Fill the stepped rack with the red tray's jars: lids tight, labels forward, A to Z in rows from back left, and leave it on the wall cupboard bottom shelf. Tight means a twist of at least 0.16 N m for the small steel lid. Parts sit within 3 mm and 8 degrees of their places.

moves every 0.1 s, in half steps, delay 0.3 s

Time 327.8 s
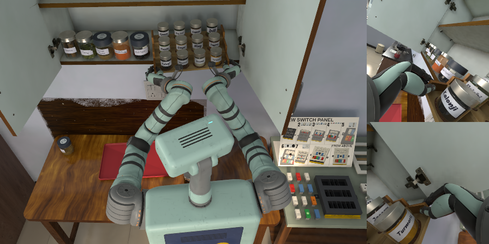C547 R539694514486517598599502514002t513531604i518545606m508546605e558749453 L465694507495517598600499505002t513466604i518452606m504452605e447742446

R500492500 L503492503500502500500
R500492506 L503494511
R500494513500502500500 L502494520500504500500e477476505
R500494519502504501500 L504496527e475476505
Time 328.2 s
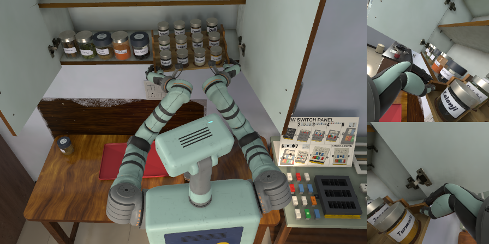C547 R539693514486517597599502514002t513531605i518545606m508546605e558748454 L465693507495518598600499505002t513466604i518452606m504452605e447742446

R501494521503504499500 L502496532500506500500
R501494521501502498500 L503496535
R501492521500502500500 L504494533502506501500
R501494521502504501500t506534480i497474486m497487493 L505494531502506501500
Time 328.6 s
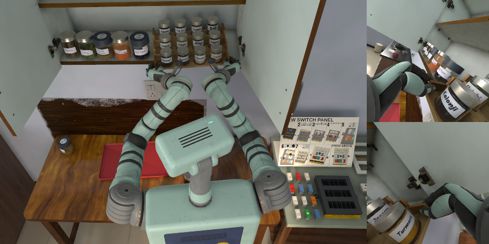C547 R540693518488517598599502512002t513531604i518545606m508546605e559746454 L465693512497518598600499503002t513466604i518452606m504452605e444737447

R501494521503504499500 L504494533500506500500
R501494521500504500500m499488494 L504494533500506500500
R501494521m503491496 L505494531502506501500
R503494518500502500500 L505494525
